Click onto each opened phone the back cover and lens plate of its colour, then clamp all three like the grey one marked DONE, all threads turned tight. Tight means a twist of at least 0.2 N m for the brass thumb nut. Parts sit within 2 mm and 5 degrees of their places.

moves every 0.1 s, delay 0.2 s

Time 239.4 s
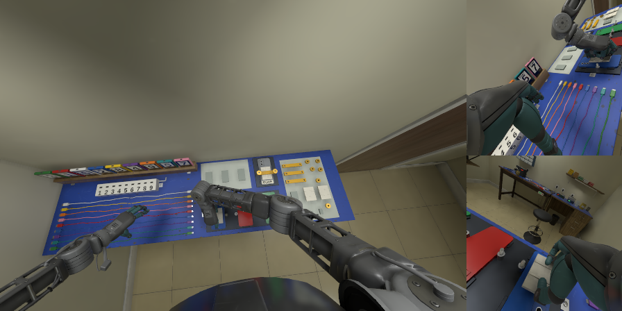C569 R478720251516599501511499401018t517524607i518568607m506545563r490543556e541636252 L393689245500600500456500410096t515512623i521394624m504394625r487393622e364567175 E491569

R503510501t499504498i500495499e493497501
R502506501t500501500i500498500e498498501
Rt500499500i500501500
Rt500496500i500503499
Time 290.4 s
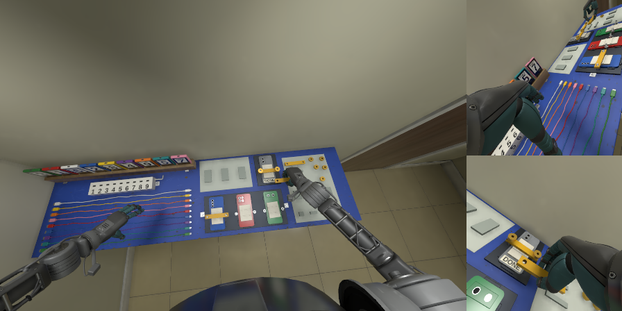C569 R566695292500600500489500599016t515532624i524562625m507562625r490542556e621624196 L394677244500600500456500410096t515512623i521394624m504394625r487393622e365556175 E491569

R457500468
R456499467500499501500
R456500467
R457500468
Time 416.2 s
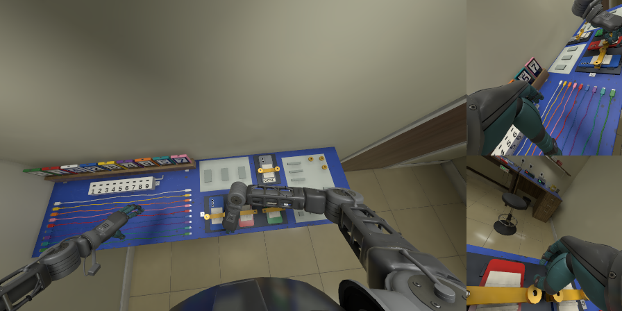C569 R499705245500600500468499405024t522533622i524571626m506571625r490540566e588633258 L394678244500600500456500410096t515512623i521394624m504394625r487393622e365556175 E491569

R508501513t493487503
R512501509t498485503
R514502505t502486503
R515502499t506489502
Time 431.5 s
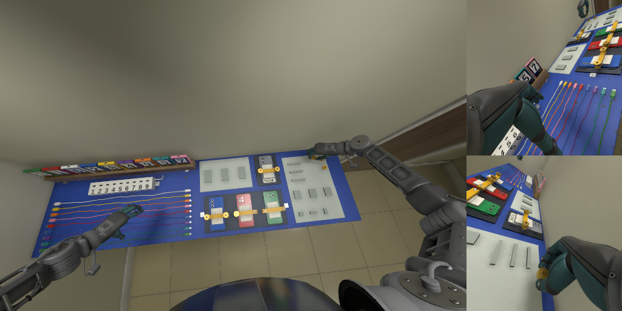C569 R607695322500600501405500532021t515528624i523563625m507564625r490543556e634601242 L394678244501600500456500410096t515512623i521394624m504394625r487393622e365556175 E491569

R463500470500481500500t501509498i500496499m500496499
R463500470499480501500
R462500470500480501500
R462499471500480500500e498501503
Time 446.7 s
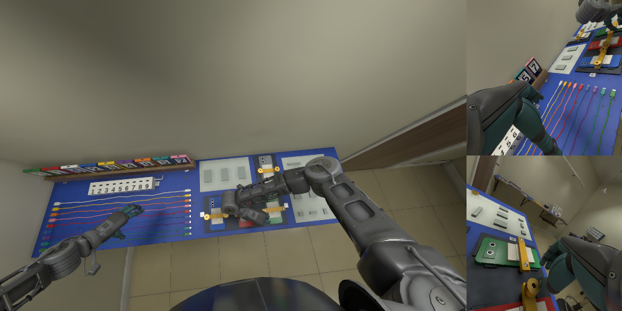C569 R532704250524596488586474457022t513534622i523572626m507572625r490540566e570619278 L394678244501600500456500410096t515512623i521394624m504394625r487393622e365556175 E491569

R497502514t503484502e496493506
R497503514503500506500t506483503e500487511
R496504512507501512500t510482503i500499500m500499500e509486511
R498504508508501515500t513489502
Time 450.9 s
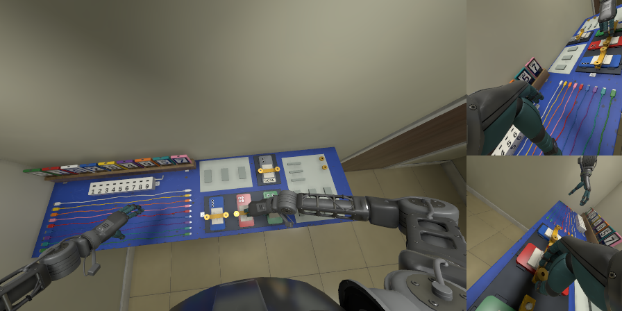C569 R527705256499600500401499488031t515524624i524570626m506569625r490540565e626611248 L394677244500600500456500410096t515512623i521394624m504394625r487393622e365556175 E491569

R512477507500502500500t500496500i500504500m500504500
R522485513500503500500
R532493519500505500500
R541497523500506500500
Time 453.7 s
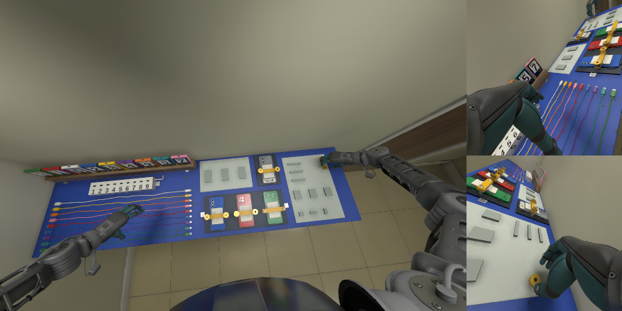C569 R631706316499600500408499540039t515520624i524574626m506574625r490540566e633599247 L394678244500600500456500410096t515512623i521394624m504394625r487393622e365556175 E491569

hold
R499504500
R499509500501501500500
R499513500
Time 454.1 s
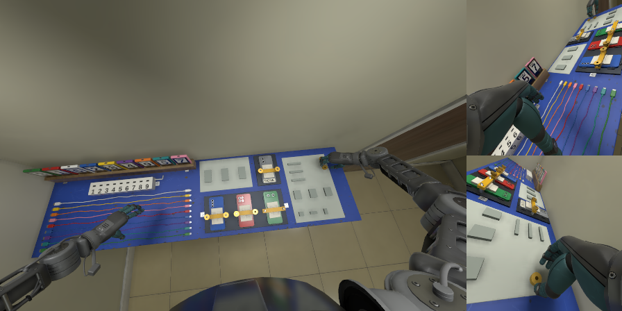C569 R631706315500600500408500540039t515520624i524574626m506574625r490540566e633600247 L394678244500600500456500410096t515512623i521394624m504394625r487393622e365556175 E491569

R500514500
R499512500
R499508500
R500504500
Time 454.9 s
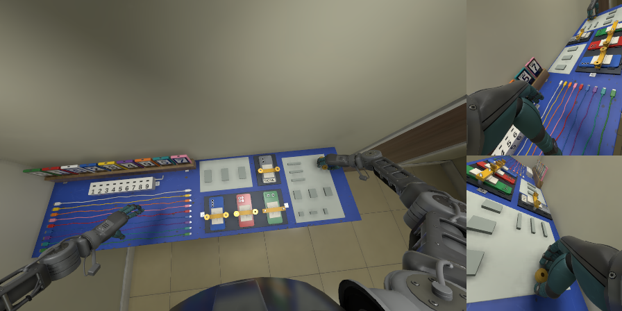C569 R631713316500600501409499541039t515520624i524574626m506574625r490540566e629606249 L394678244500600500456500410096t515512623i521394624m504394625r487393622e365556175 E491569

Ri500494500m500495500
Rt500504500i500494500m500495500
Rt500504500i500494500m500495500
Rt500504500i500494500m500495500
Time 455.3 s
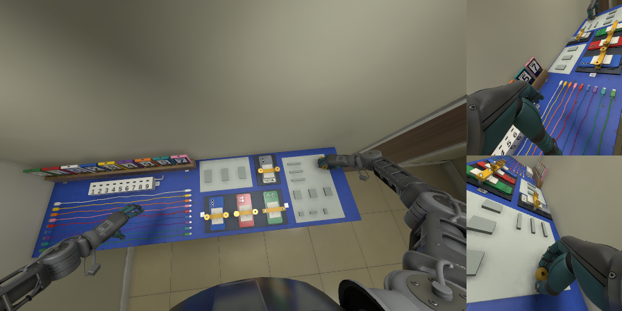C569 R631713316500600501409500541028t515525624i524568626m506568625r490540566e629606249 L394678244500600500456500410096t515512623i521394624m504394625r487393622e365556175 E491569

Rt500499500i499498500m500495500
Rm500495500
Rt501506499i499496499m500499499
Rt501513497i499494498m500498498r500501498
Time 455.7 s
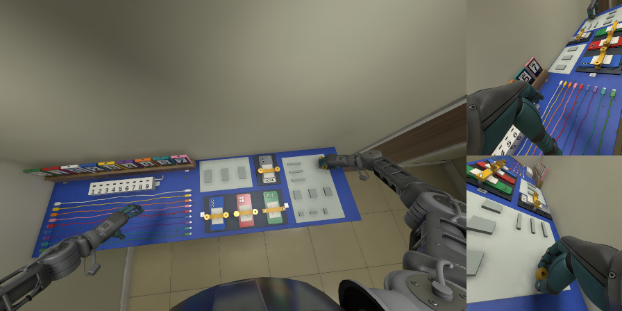C569 R631713316500600501409499541023t515526625i524564626m506563626r490540566e629606249 L394678244500600500456500410096t515512623i521394624m504394625r487393622e365556175 E491569

Rr500500497
Rt501511497i499494498
Ri499493498m500497499r500500497
Rm500496499r500500497
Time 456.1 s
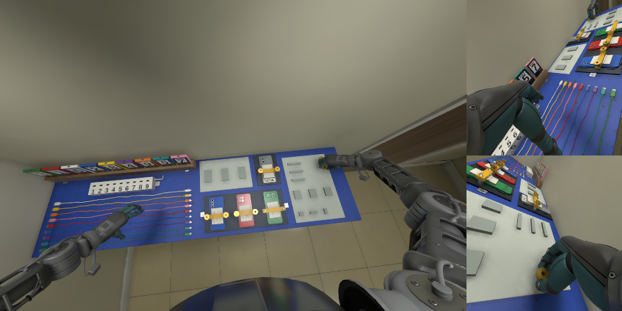C569 R631713316500600501409500541021t515528624i524563626m506563625r490540564e629606249 L394678244500600500456500410096t515512623i521394624m504394625r487393622e365556175 E491569

hold
R500499500i499492498r500500497
R500494500
R500487500t501511498m500496498r500501497
R500478499
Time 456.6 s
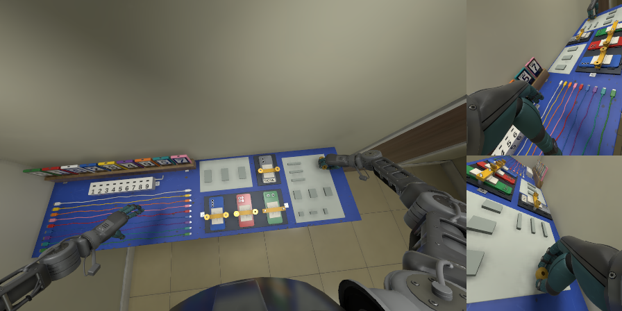C569 R631713316500600501409499541021t515528624i524563626m506563625r490540560e629606249 L394678244500600500456500410096t515512623i521394624m504394625r487393622e365556175 E491569

R497471497500498500500r500501498
R491465494500495500500t502512497r500501499
R484464490500492500500r500501499
R474476484500487500500t502513496i499492497r500501499
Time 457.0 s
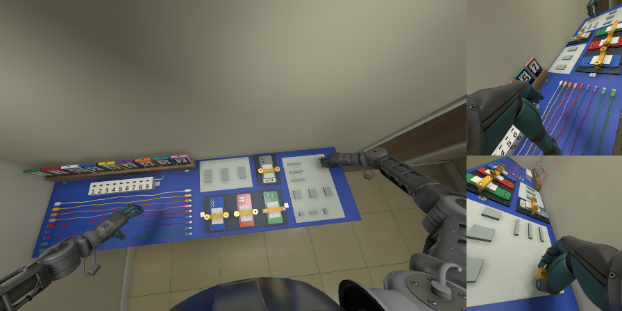C569 R630705315500600501408500540020t514527624i524563626m506563625r490541557e635598245 L394678244501600500456500410096t515512623i521394624m504394625r487393622e365556175 E491569

R466490479499483501500m500495498r500501499
R461499477499482501500
R462500476500481501500t502513497
R462500475500481500500
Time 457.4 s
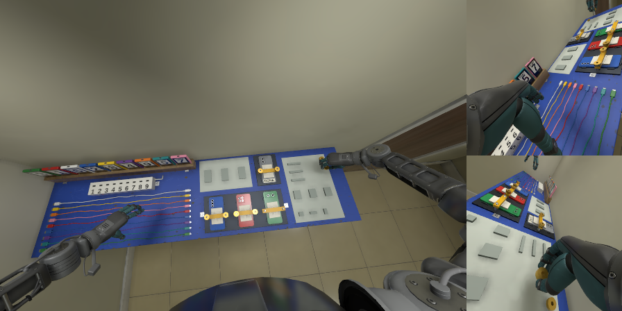C569 R620695309500600501403500523020t515528624i525563626m506563625r490543556e640588240 L394678244501600500456500410096t515512623i521394624m504394625r487393622e365556175 E491569

R461500476500481500500
R460500476500481500500
R461500476499480501500
R461499476499480501500
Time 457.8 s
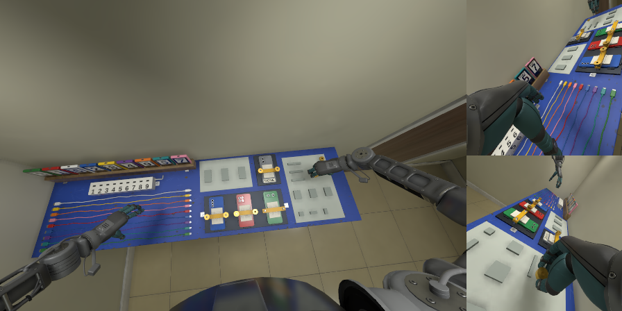C569 R604695299500600501400500496020t515528624i525563625m506563625r490543556e641587239 L394678244500600500456500410096t515512623i521394624m504394625r487393622e365556175 E491569

R461499477500481500500
R461500476500481500500
R461500475499481500500
R461500476499481500500
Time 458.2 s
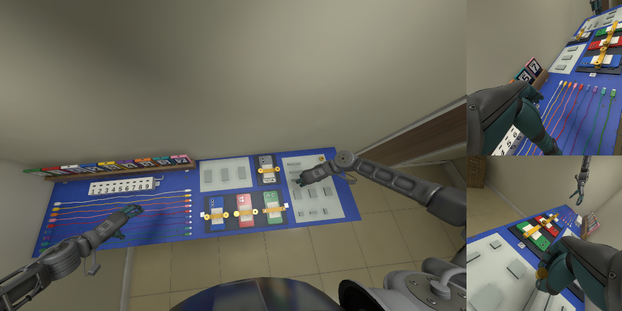C569 R587695289500600501405500467020t515528624i525563625m506563625r490543556e640589240 L394678244500600500456500410096t515512623i521394624m504394625r487393622e365556175 E491569

R460499476500481501500
R460500476500481501500e490514512
R461500475500480500500
R461499477500480500500
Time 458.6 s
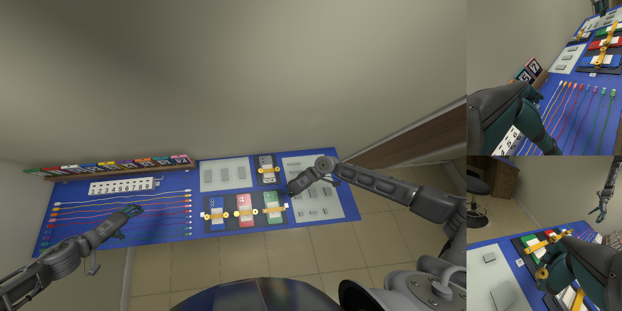C569 R571695278500600500418500442020t515528624i525563625m506563625r490543556e637594243 L394678244500600500456500410096t515512623i521394624m504394625r487393622e365556175 E491569

R461499476500481500500
R461500475499481500500
R462501476499481500500
R465504479500483500500
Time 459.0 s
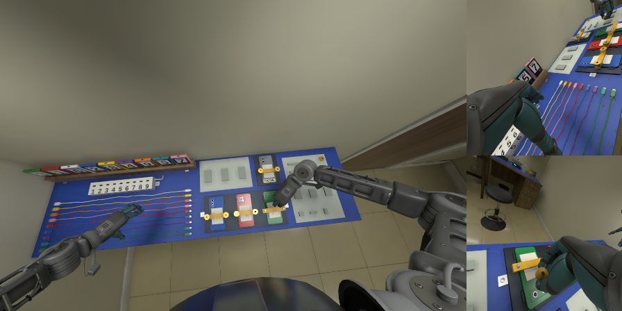C569 R554695268500600501438500422020t515528624i525563625m506563625r490543556e631602249 L394677244500600500456500410096t515512623i521394624m504394625r487393622e365556175 E491569

R470507481500486500500
R480512486500490500500
R489514493500494500500
R496510497t503514497i498491498m500496499
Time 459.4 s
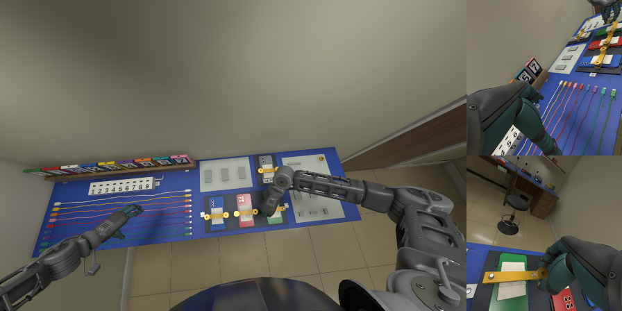C569 R539696259500600500459500409020t515528624i525563625m506563625r490543556e621612255 L394677244500600500456500410096t515512623i521394624m504394625r487393622e365556175 E491569

hold
hold
hold
R505502500t502515495i497489496m500495498
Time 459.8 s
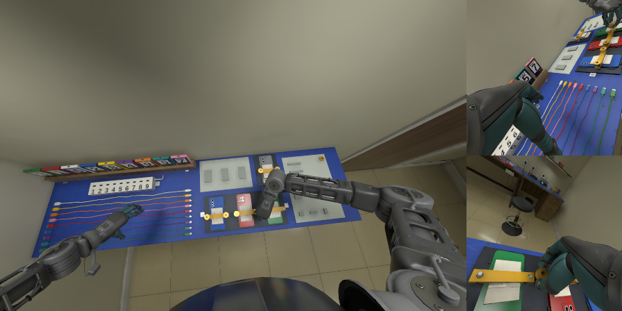C569 R536700257500600500464500407020t516528624i525563626m506563625r490543556e617615256 L394677244500600500456500410096t515512623i521394624m504394625r487393622e365556175 E491569

R509505499t501517495i497488496m500494498
R509507499
R506508500
R503507500
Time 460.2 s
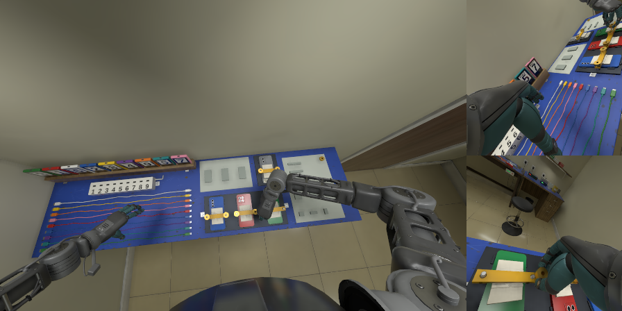C569 R538701257500600500464500407020t516528624i523563626m506563625r490543556e618615255 L394677244500600500456500410096t515512623i521394624m504394625r487393622e365556175 E491569

R501505500
hold
hold
hold
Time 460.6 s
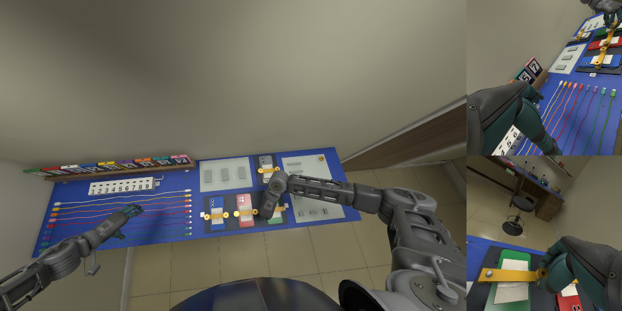C569 R540704257500600500464500407019t516528624i523563626m506563625r490543556e619615254 L394677244500600500456500410096t515512623i521394624m504394625r487393622e365556175 E491569

R501500500
R501498500
R500498500
hold
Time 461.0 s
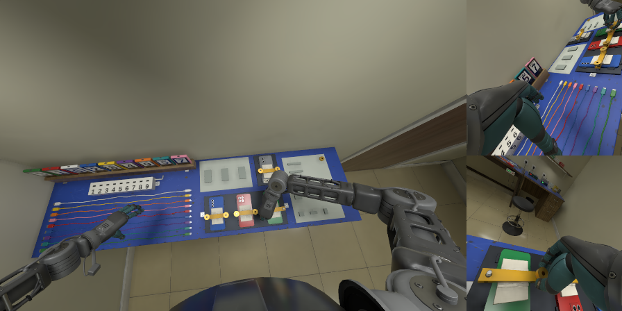C569 R540704257500600500464500407020t516528624i523563626m506563625r490543556e619615254 L394677244500600500456500410096t515512623i521394624m504394625r487393622e365556175 E491569

R500499500
hold
hold
hold
R500501500
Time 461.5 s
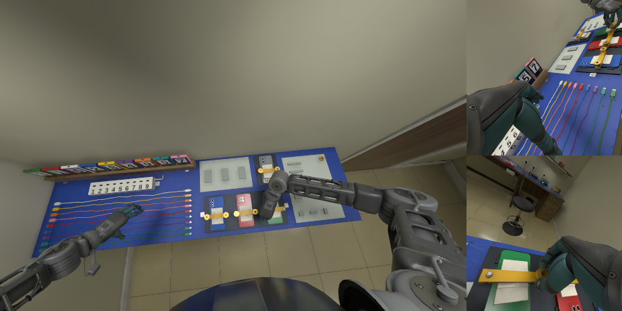C569 R540703257500600500464500407020t516528624i523563626m506563625r490543556e619615254 L394677244500600500456500410096t515512623i521394624m504394625r487393622e365556175 E491569

R500501499
R500502499t500517495
R500502500
R500502500
R500503500
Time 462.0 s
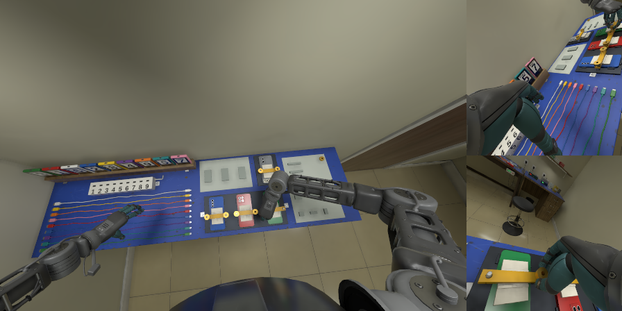C569 R540704257500600500464500407020t516528624i523563626m506563625r490543556e619615254 L394677244500600500456500410096t515512623i521394624m504394625r487393622e365556175 E491569

hold
hold
R500500500500521500500t502516496i499490497m500496499e513492491
R500500501500544500500t502514496i499491497m500497499
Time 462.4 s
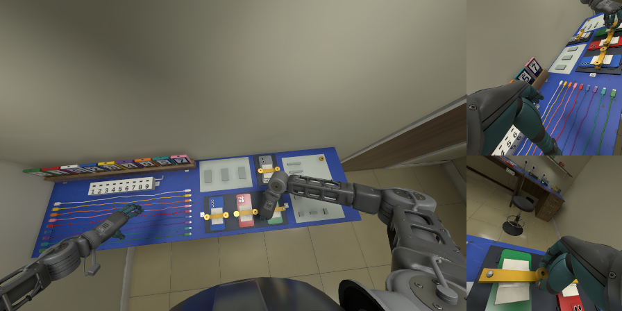C569 R540704257500600500464500407019t514528624i523563626m506562625r490543556e619615254 L394677244501600500456500410096t515512623i521394624m504394625r487393622e365556175 E491569

R500500500500554500500t502512496i499492497m500498499
R500500501500553500500t503510497i499493498m500498499
R500500501500548500500m500499499
R501500501500543500500t504513497i498492498m500497499
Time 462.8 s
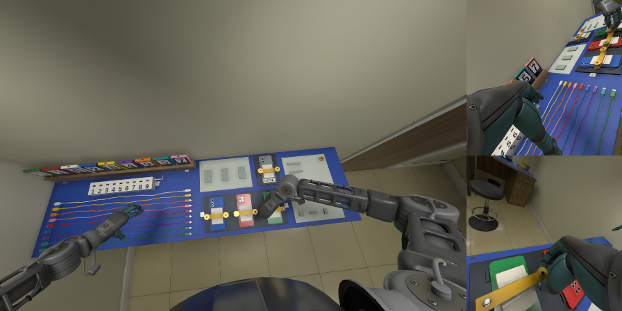C569 R540704257500600500424500435019t513528624i524562626m506562625r490543556e627611247 L394678244501600500456500410096t515512623i521394624m504394625r487393622e365556175 E491569

R500499501500530500500t503509498i499494498m500498499
R501500500501502500500t500502500i500498500m500499500
R501500500501475500500t500498500i500501500m500501500
R501500500500460500500t499496500i500503500m500503500
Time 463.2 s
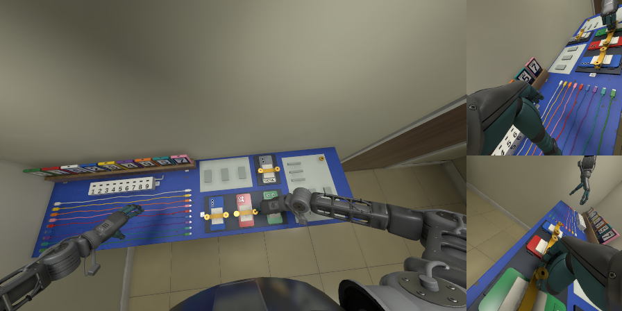C569 R540704257500600500401500489020t513528624i524563626m506563625r490543556e633606238 L394678244501600500456500410096t515512623i521394624m504394625r487393622e365556175 E491569

R501500499499451500500t500493500i500508499m500508500r500500501
R500500499499446500500t501495500i499507499m500508500r500499505
R499499500500444501500t501498500i499505499m500507500e469516532
R500500500500452500500t501500500m500502500r500499505
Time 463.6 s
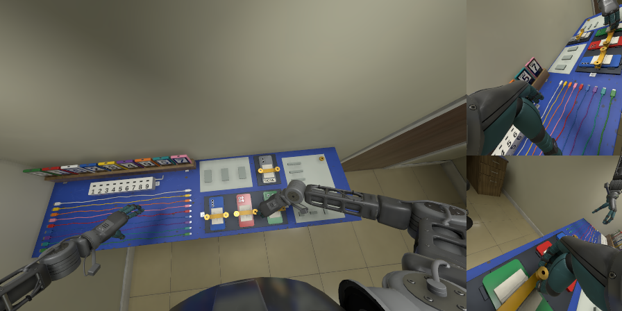C569 R541704257500600500418501443028t513525624i524567626m506567625r490543556e628609246 L394678244500600500456500410096t515512623i521394624m504394625r487393622e365556175 E491569

R500500501500473499500i500499500r500499505
R500500500500491499500t501500500r500499505
Rm500499500r500499504
Rr500499502
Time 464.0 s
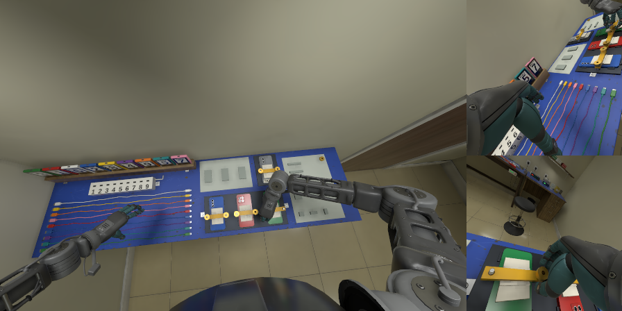C569 R540704257500600500467500405035t514522624i523572625m506572625r490542562e618614256 L394678244500600500456500410096t515512623i521394624m504394625r487393622e365556175 E491569

R499500497
R498500491
R499501487
R503501488
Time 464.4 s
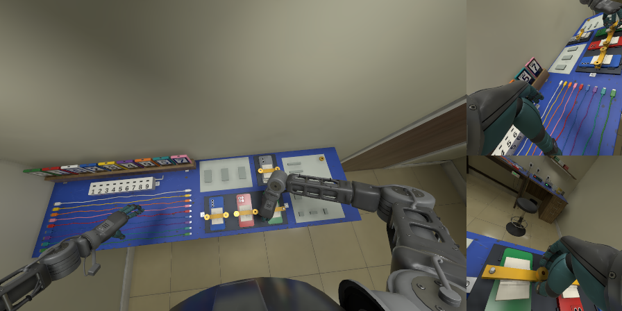C569 R540704257500600501468501405034t515522624i524571625m506571625r490540566e618615256 L394678244500600500456500410096t515512623i521394624m504394625r487393622e365556175 E491569

R506501488t501504500
R505501487499500500500
R501500487t502509499
R496500488t501511499
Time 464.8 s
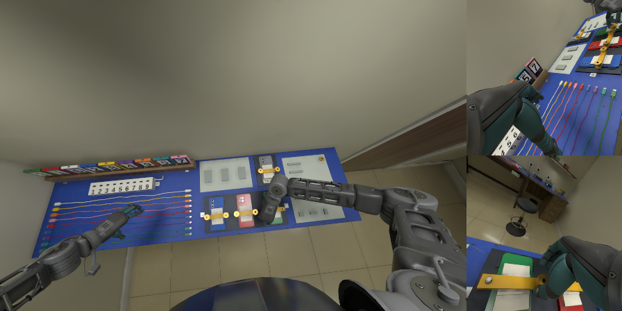C569 R541704253500600501468501405041t514516625i524571625m506571625r490540566e619614254 L394678244501600500456501410096t515512623i521394624m504394625r487393622e365556175 E491569

R491500490t499512499
R487500494t497511499
R485500499t495507499
R485500505t492503499
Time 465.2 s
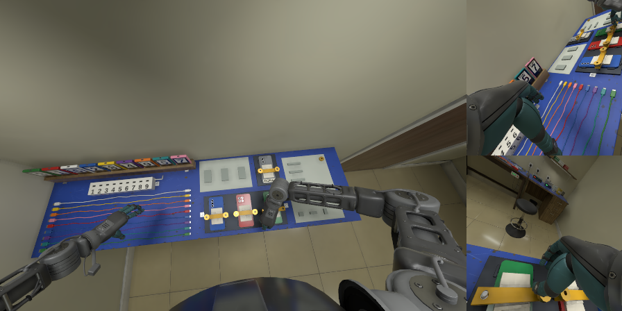C569 R541705249501600500468500405035t520522625i524571625m506571625r490540566e620615253 L394678244501600500456500410096t515512623i521394624m504394625r487393622e365556175 E491569

R488500510t491498500
R493501513t492494501
R498501514t494491501
R504501513t497488502
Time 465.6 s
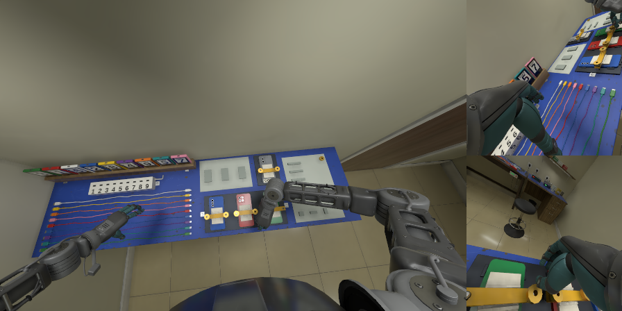C569 R536704249500600500468500405023t516533623i524571625m506571625r490540566e617617255 L394678244500600500456500410096t515512623i521394624m504394625r487393622e365556175 E491569

R508501511t500486502
R513501506t503486502
R514501501t505489501
R514501496t508494501
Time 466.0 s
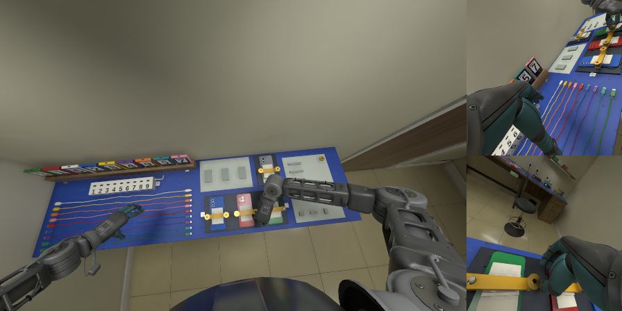C569 R536705253500600500469500405030t508527623i524571625m506571625r490540566e616617256 L394677244500600500456500410096t515512623i521394624m504394625r487393622e365556175 E491569

R512500492t510499501
R507500489t508504501
R502501489t505507500
R496501490t502508500
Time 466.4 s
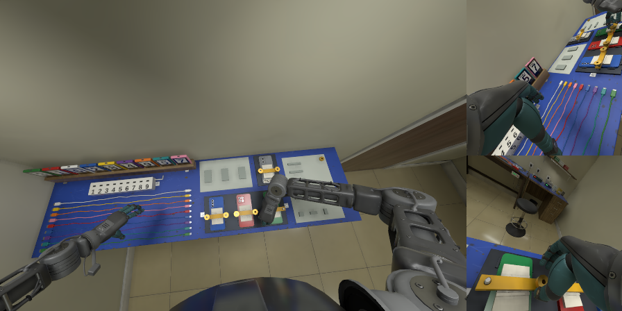C569 R541705252500600500469500405044t513513625i524571625m506571625r490540566e619615254 L394678244501600500456501410096t515512623i521394624m504394625r487393622e365556175 E491569

R492500492t500508499
R488500495t498509499
R486500500t496507499
R486500505t492506499
